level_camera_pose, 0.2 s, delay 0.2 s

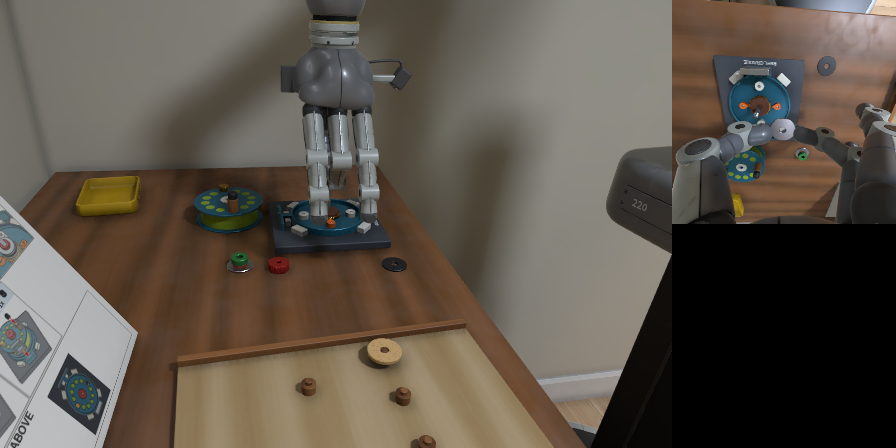R 2 250 613, 1 100 -4, 18 -4 -98, 26, tips 0 -27 158, 30 101 173, 0 22 160, -30 101 173. Base. Camera 1143, 2 46 89, 100 -5 0
R501563403501600496518496402026t500500500i500500500m500500500r500500500 B500500500

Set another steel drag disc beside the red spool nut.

R501568390496599491460490409011t500504499m500495498
